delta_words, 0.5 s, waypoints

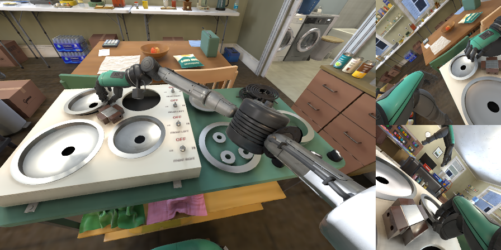R -285 311 410, -49 86 9, -87 -49 -5, 3, tips 16 36 123, 21 55 125, 3 54 124, -13 59 121, -28 52 109. L -444 172 254, 0 100 0, 17 0 -99, 96, tips 15 12 123, 21 -106 124, 4 -106 125, -13 -107 122, -28 -104 102. Base. Head -10 33. Camera 1195, 3 73 69, 100 -4 0

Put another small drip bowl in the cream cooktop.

R right 1 down 1 open 28t499483501i500512500m501512500r500508500l500517500 L up 1 tipaway 1 B500500500
